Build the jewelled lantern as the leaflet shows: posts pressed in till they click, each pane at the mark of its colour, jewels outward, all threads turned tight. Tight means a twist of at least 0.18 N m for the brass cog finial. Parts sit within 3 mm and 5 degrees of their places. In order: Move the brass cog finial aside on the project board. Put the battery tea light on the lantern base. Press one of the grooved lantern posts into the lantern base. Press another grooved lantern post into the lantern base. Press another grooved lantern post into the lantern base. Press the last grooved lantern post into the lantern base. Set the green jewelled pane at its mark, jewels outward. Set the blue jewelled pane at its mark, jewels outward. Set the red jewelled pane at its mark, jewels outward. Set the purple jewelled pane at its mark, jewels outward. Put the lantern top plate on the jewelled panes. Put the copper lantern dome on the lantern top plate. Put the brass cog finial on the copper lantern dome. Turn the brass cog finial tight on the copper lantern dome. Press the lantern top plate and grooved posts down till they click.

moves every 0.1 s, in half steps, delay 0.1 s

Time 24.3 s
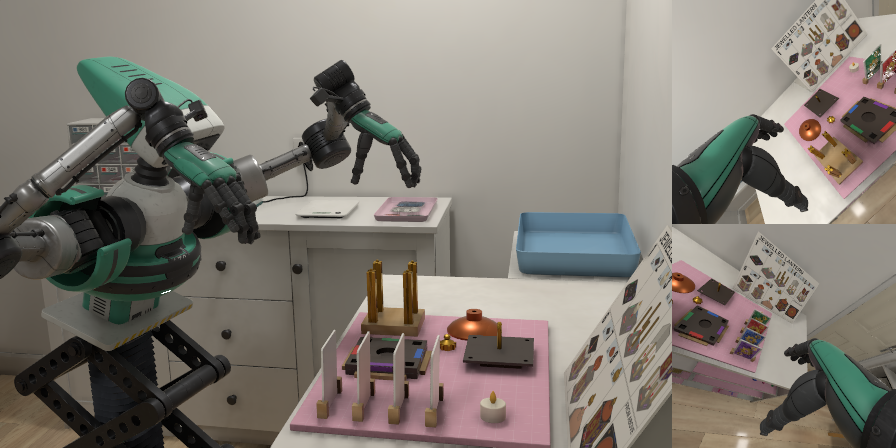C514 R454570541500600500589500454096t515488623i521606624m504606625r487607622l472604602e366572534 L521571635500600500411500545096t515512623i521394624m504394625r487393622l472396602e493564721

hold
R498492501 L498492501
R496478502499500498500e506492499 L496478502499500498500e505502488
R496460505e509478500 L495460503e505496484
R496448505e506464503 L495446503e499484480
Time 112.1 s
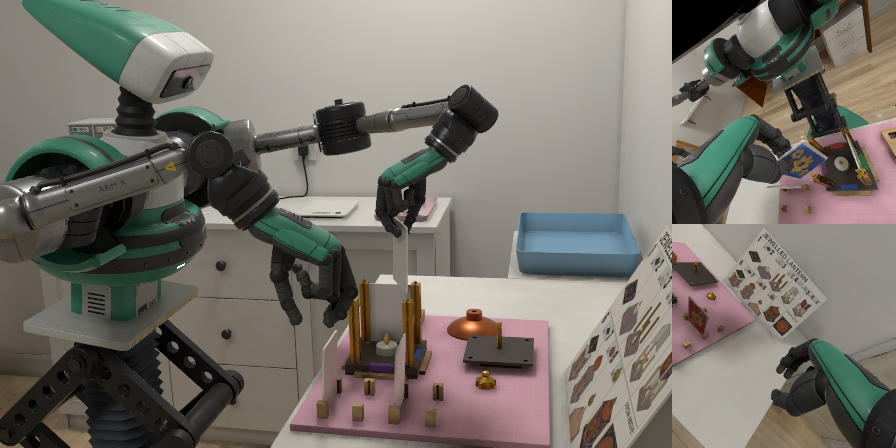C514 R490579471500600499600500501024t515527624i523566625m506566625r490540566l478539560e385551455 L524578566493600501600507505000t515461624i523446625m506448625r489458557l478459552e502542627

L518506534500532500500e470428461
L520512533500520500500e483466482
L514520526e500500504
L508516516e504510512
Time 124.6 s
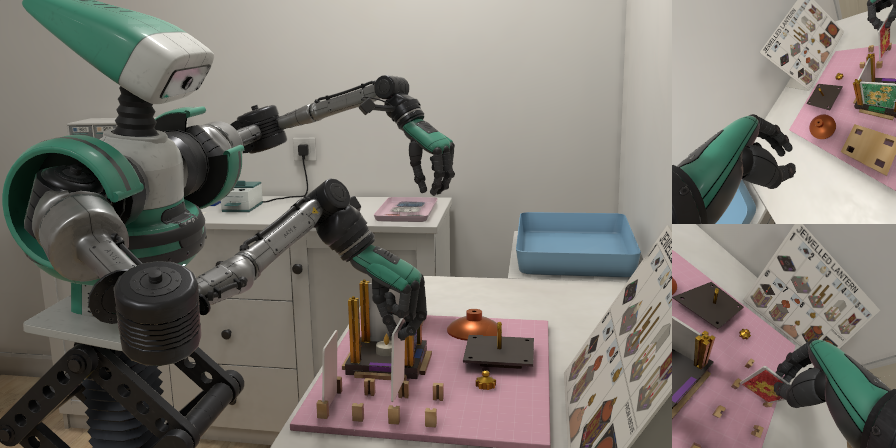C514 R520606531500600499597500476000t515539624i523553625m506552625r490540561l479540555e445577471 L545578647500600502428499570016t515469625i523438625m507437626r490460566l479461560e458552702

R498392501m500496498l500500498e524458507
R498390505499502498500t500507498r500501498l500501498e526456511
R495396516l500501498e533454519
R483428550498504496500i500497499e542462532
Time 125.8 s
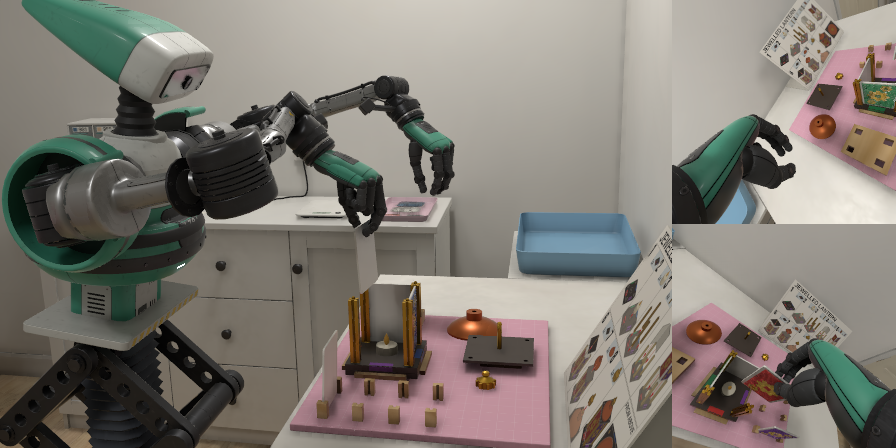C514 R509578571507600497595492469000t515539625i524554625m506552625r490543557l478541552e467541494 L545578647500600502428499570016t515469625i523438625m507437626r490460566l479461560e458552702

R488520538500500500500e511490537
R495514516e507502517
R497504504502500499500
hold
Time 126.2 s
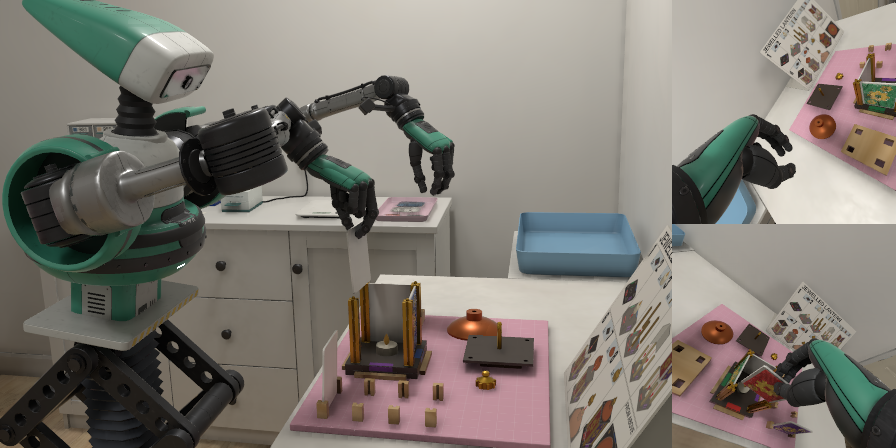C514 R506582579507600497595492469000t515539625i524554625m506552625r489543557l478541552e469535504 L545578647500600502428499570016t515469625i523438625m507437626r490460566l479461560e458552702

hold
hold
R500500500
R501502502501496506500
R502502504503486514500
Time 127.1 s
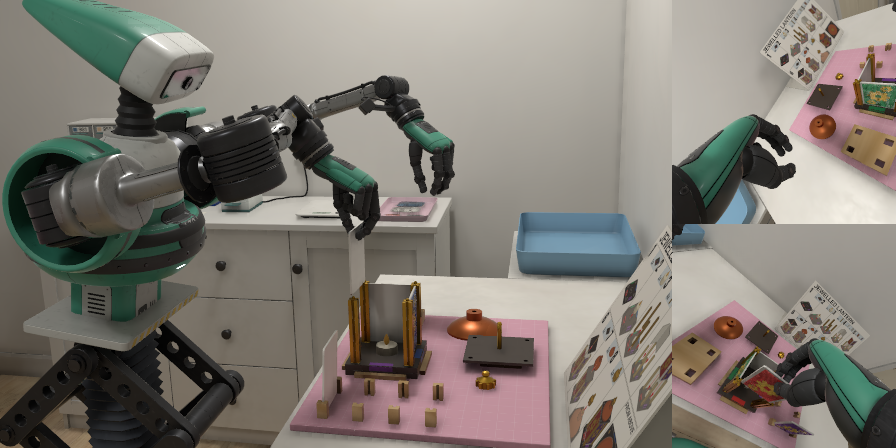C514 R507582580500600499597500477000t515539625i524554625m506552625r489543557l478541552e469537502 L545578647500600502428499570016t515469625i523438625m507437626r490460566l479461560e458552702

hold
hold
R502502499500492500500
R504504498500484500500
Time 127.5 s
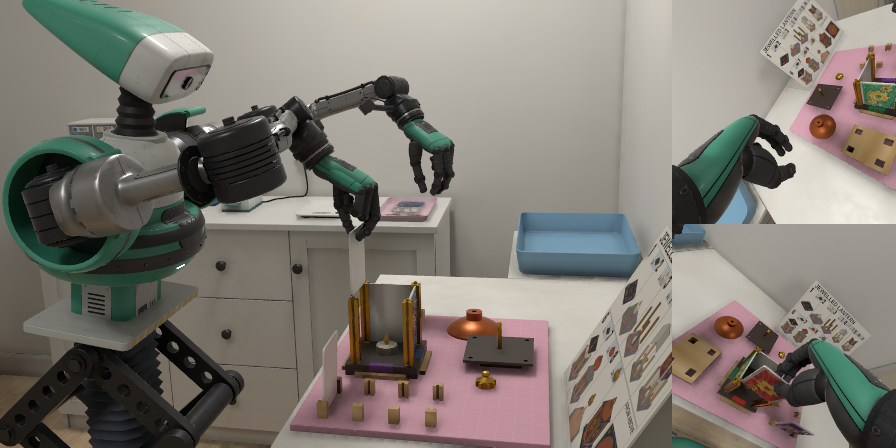C514 R507583580500600500597500477000t515539625i524554625m506552625r489543557l478541552e469538502 L545578647500600502428499570016t515469625i523438625m507437626r490460566l479461560e458552702

R501506497
R499508498
R500508500
R500508500
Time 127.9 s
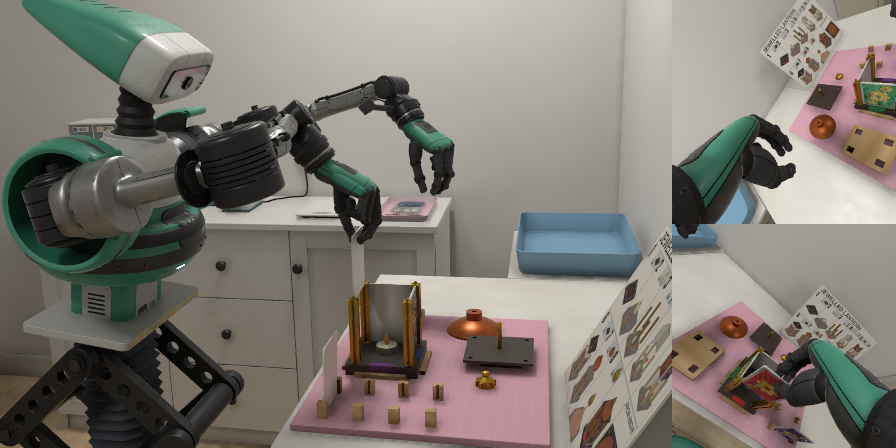C514 R507584579500600500599500484000t515539625i524554625m506552625r489543557l478541552e469539499 L545578647500600502428499570016t515469625i523438625m507437626r490460566l479461560e458552702

R500510500
R500510500
R500506500
hold
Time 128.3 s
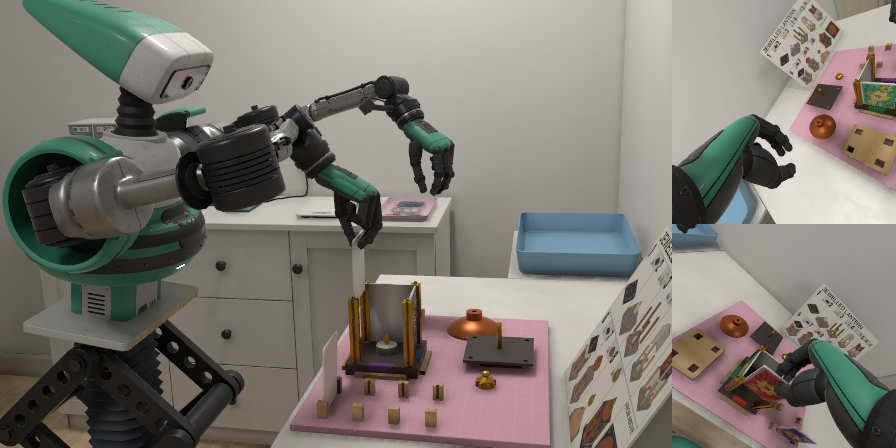C514 R507586580500600499599500484000t515539625i524554625m506552625r489543557l478541552e469540499 L545578647500600502428499570016t515469625i523438625m507437626r490460566l479461560e458552702

hold
R500516500500498500500
R500532500t501506498i499498499r500500501l501500501
R499546498t501505498r500499501e503516501
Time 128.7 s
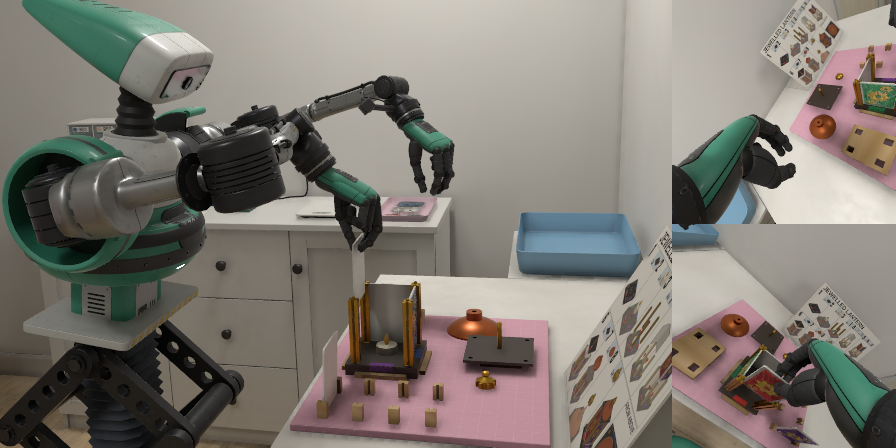C514 R507589580500600499599500485000t515539625i524554625m506552625r489543557l478541552e469541499 L545578647500600502428499570016t515469625i523438625m507437626r490460566l479461560e458552702

R497552499r500499502e503514501
R498548501l500499501e504520498
R500540500t500505499i500499500m500497499e504522498
R500522500r500500501l500499501e502510499
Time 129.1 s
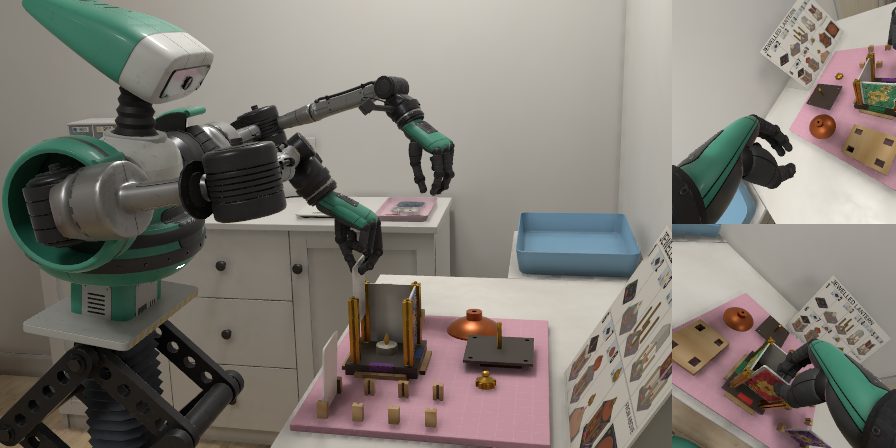C514 R507599580500600500599500485000t516538624i523554625m506552625r490542559l478541553e470544499 L545578647500600502428499570016t515469625i523438625m507437626r490460566l479461560e458552702

hold
hold
Rt500504498r500500501l501500501
R500502500m499496498
R502510499t500504499
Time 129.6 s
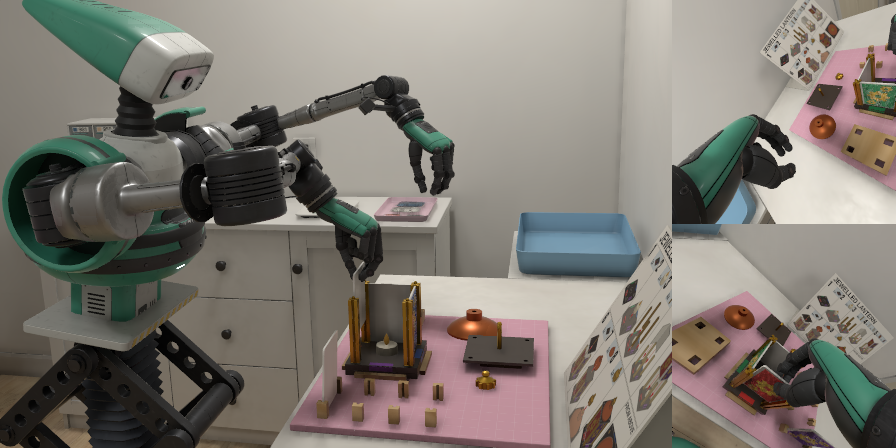C514 R507600580500600499599500485000t516538624i524554625m507552626r490542560l478540554e470546499 L545578647500600502428499570016t515469625i523438625m507437626r490460566l479461560e458552702

R502522499m499497498
R502534499
R500542500
R500538500
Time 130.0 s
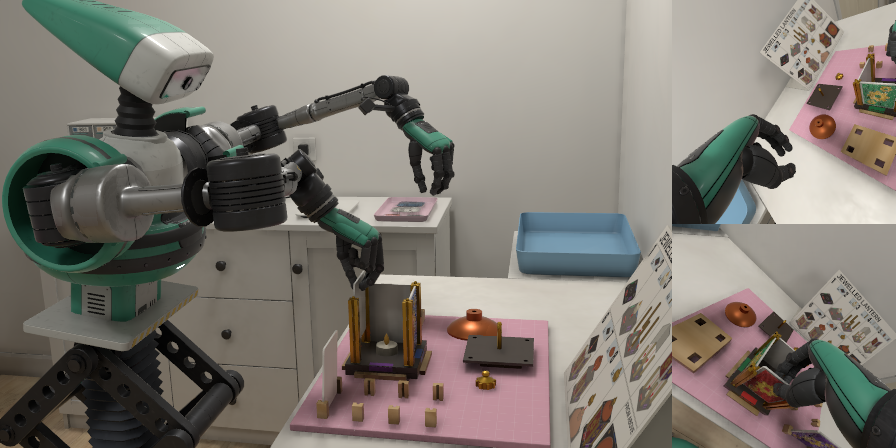C514 R507606580500600500599500485000t516537625i523554625m506551625r490542560l479540555e470548500 L545578647500600502428499570016t515469625i523438625m507437626r490460566l479461560e458552702

R502526499
R502518499
R500512500
R500506500t500506498m500498499
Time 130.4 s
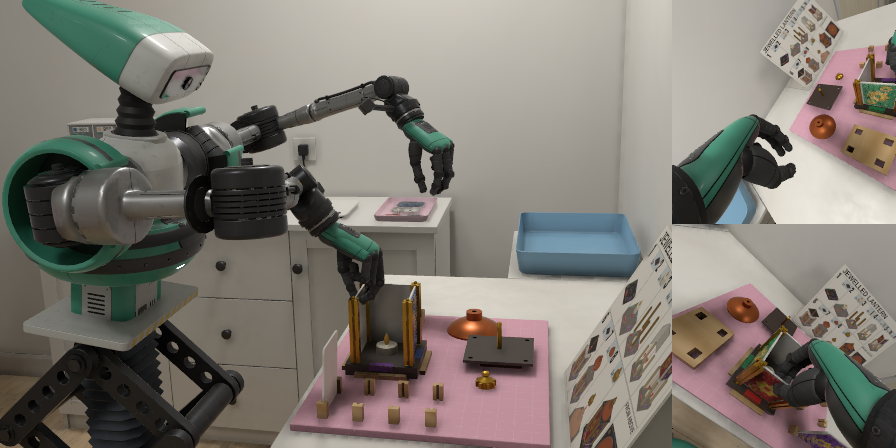C514 R507611580500600499599500485000t515537625i523554625m506551625r490542560l479540555e471551500 L545578647500600502428499570016t515469625i523438625m507437626r490460566l479461560e458552702

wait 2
Rt500503499m500499500
Rt500500501m499500500
R502500499t500499500i500501500m500501500
R500498500t500498500i500502500m500502500
R500496500t500498499i500503500m500503500
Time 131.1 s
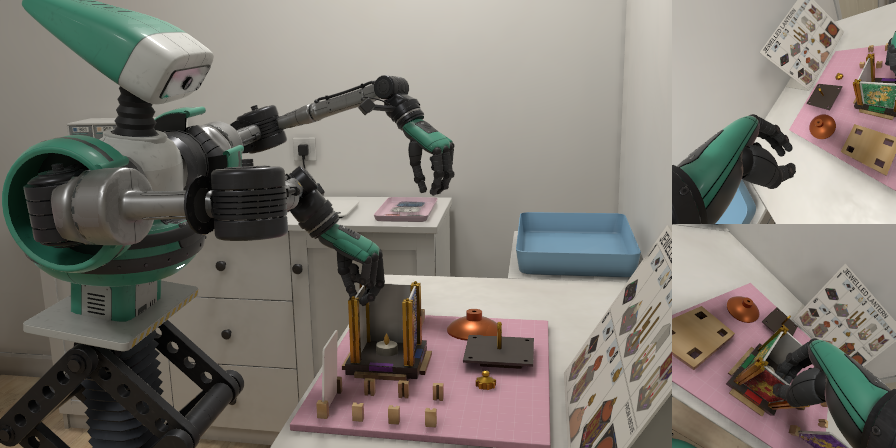C514 R507612580500600499599500485002t515536626i523553625m505552625r490542560l479540555e471552500 L545578647500600502428499570016t515469625i523438625m507437626r490460566l479461560e458552702

R500492500t500498500i500504500m500504500
R500482500t500493499i500509500m500510500r500500502l500500502
R497468495t500492500i500510501m501512501r500498503e495478496
R489456470500502500500t500494500r500498503l500500503
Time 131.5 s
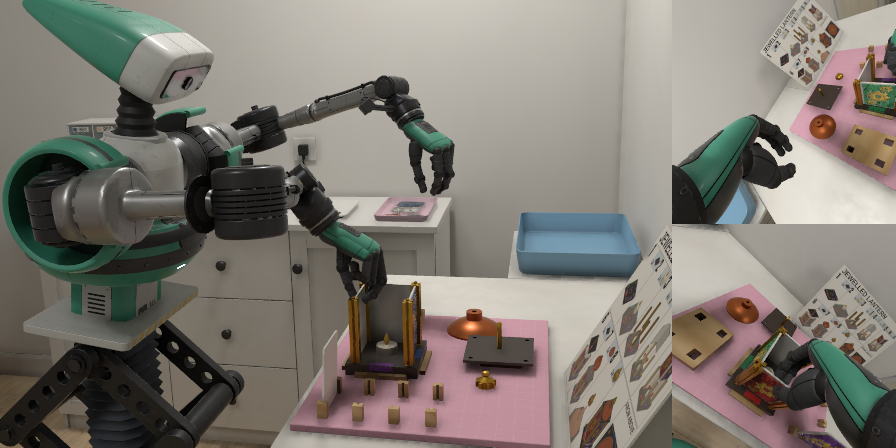C514 R508610580500600499599500485010t515533625i523558625m506557624r490542561l479540555e471551500 L545578647500600502428499570016t515469625i523438625m507437626r490460566l479461560e458552702

R477450440502504499500i500504500r500499503
R469464412502506499500l500500502
R463480397501508502500r500500502e441492407
R462488391501508502500e429494409
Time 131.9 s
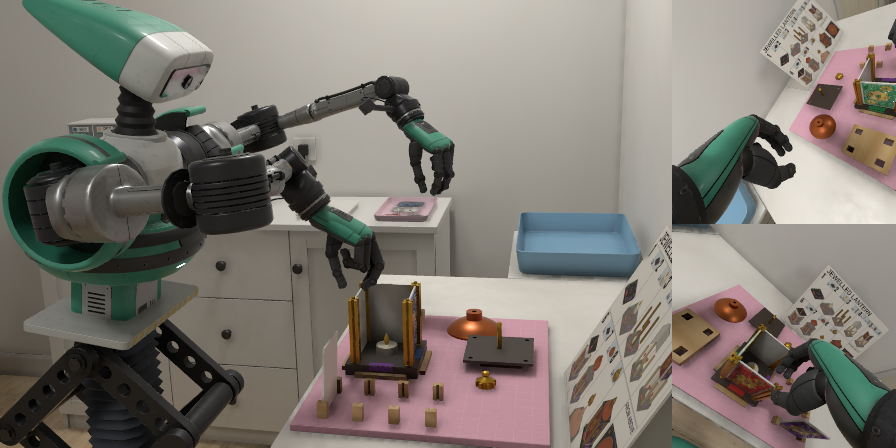C514 R504601569501600500598499482025t515527625i523566625m506566626r490540565l478540558e465546489 L545578647500600501428499570016t515469625i523438625m507437626r490460566l479461560e457552702

R463494393500508500500r500500501l501499501e418502405
R465514401498506501500e417514417
R467538413499504503500e421524433
R480548445e447524460
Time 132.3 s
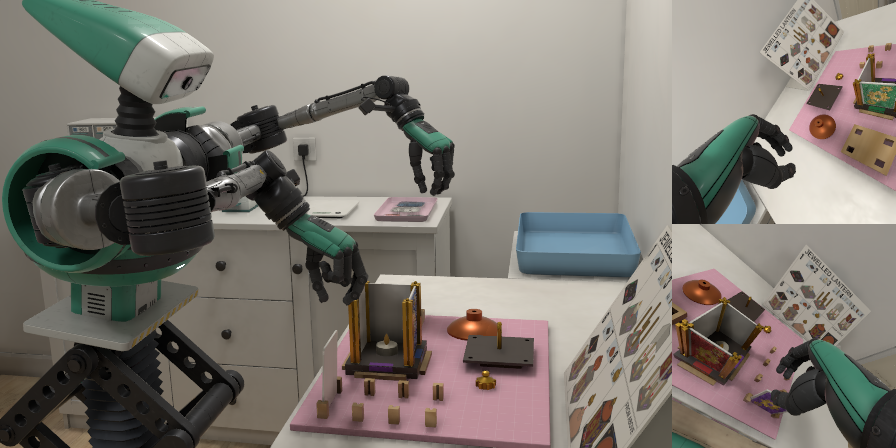C514 R496601547501600501597499477025t515527625i523566625m506566626r490540566l479539559e449547470 L545578647500600501428499570016t515469625i523438625m507437626r490460566l479461560e458552702

R490548473e476522485
R497530495
hold
hold
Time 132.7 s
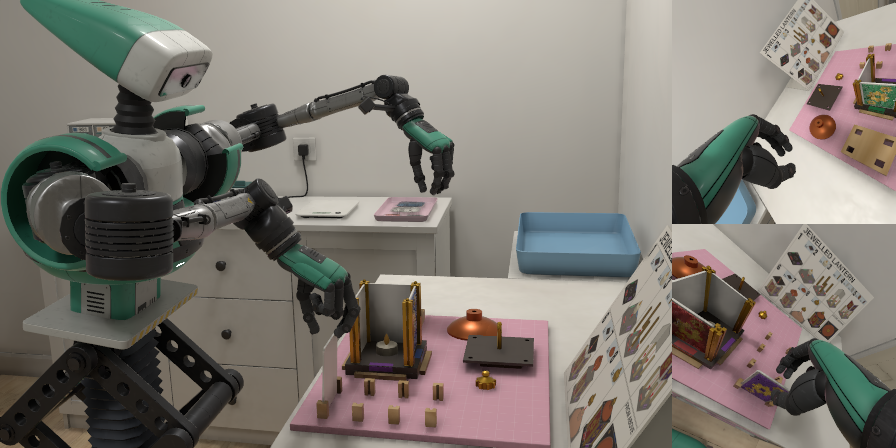C514 R493610540500600501597500476025t515527625i523566625m506566626r490540566l479539560e441551465 L545578647500600502428499570016t515469625i523438625m507437626r490460566l479461560e457551702

hold
R499500498
hold
R499506498t500507499i500496500m500494499
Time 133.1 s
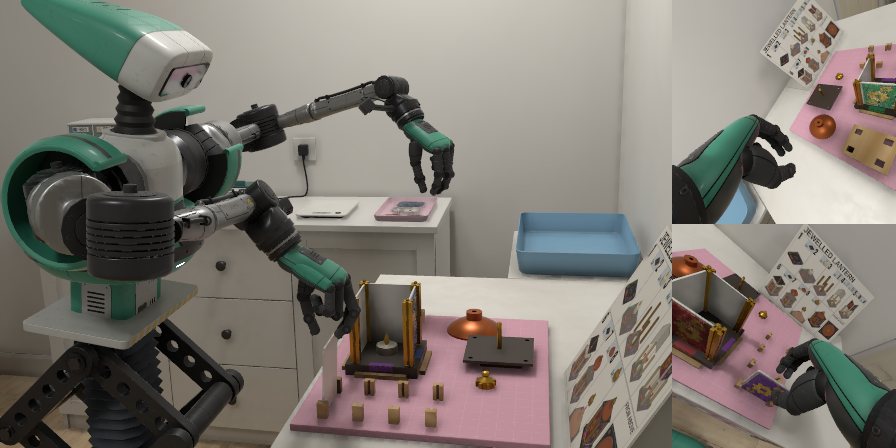C514 R493610540500600501597500476025t515527625i523566625m506566626r490540566l479539560e441551465 L545578647500600502428499570016t515469625i523438625m507437626r490460566l479461560e457551702

R503516496499500498500m500494499
R503524496i500495500m500495500
R501526497t500504500i500495500m500496500
R500520500i500495500m500496500
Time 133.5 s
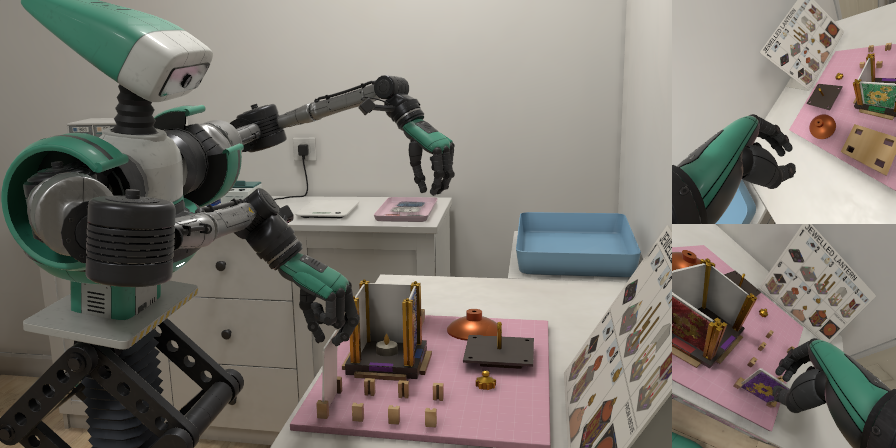C514 R493613539501600500597499476013t515533624i523562625m506560625r490540566l479539560e441553464 L545578647500600502428499570016t515469625i523438625m507437626r490460566l479461560e457551702

R500514500t500503500i500495500m500495500
Rt500504500i500495500m500496500
Rt500504500i500495500m500496500
R500500500t500504500i500495500m500495500
